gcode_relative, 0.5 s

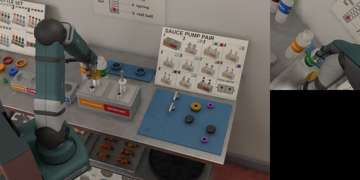R 422 355 175, 0 0 -100, 73 68 0, 65, tips 14 6 125, 21 86 125, 4 85 125. Base. Camera -166 -826 1350, 41 57 -71, 80 -61 -3

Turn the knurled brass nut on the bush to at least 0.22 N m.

G91 G1 X6.6 Y-55.6 Z-1.2 A-0.2 B0.1 C-5.3 S61.3
M100 (thumb) 0.5 1.2 -0.2
